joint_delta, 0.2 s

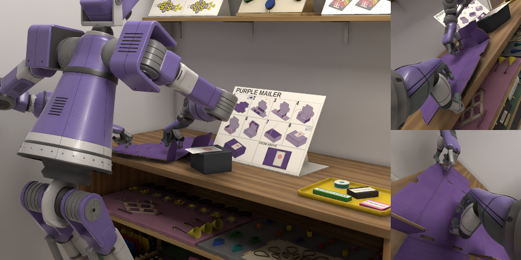R joints 78 24 -75 81 77 -50 -36, 504 33 23, 8 1 -100, 13 99 2, 6, tips 17 32 107, 18 62 108, 6 44 74, -10 40 66. L joints 12 64 -23 119 61 -25 -12, 391 210 18, 19 -17 -97, -72 64 -26, 25, tips 16 -19 106, 16 -75 107, 7 -43 74, -10 -41 66. Torso joints 466. Base. Camera -1251 -1174 524, 83 52 -19, 53 -85 0

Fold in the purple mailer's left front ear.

R480489498471498520474501t500500500i499500500m500500500r500500500 L501500499499502501498501t500500500i500500500m500500500r500500500 B500500500
